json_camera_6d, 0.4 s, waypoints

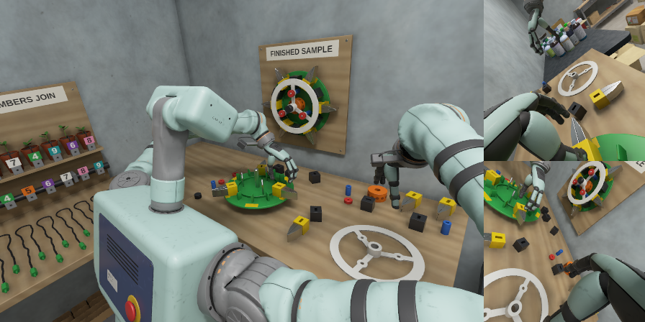R 320 67 561, 11 90 41, 14 -42 90, 81, tips 13 -10 103, 18 89 104, 3 90 105. L 127 54 812, 10 95 30, -84 -8 53, 48, tips 13 -9 105, 20 -70 105, 5 -70 105. Base. Camera 1363, -11 -91 -41
{"right": {"position": [0.320, 0.067, 0.561], "rotation": [-0.984, 0.041, 0.172, 0.139, -0.424, 0.895], "gripper": 0.081, "thumb": [0.013, -0.010, 0.103], "index": [0.018, 0.089, 0.104], "middle": [0.003, 0.090, 0.105]}, "left": {"position": [0.127, 0.054, 0.812], "rotation": [-0.526, 0.306, -0.794, -0.845, -0.076, 0.530], "gripper": 0.048, "thumb": [0.013, -0.009, 0.105], "index": [0.020, -0.070, 0.105], "middle": [0.005, -0.070, 0.105]}, "base": [0.000, 0.000, 0.000]}

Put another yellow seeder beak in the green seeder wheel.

{"right": {"position": [0.320, 0.067, 0.561], "rotation": [-0.984, 0.041, 0.172, 0.139, -0.424, 0.895], "gripper": 0.081, "thumb": [0.013, -0.010, 0.103], "index": [0.018, 0.089, 0.104], "middle": [0.003, 0.090, 0.105]}, "left": {"position": [0.169, 0.141, 0.724], "rotation": [-0.680, 0.365, -0.636, -0.725, -0.209, 0.656], "gripper": 0.049, "thumb": [0.013, -0.008, 0.105], "index": [0.020, -0.070, 0.105], "middle": [0.005, -0.070, 0.105]}, "base": [0.000, 0.000, 0.000]}
